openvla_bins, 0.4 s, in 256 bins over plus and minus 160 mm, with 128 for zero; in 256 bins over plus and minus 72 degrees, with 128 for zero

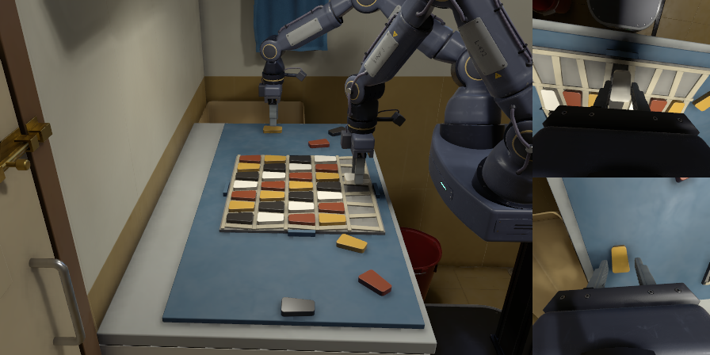R 24 -186 1580, 2 88 48, -9 48 -87, 48. L 225 -6 1229, 1 88 47, -2 47 -88, 35. Base. Camera 650, -2 -88 -48

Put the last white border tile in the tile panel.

126 132 134 128 128 128 111 130 129 132 129 131 129 0 128 128 128
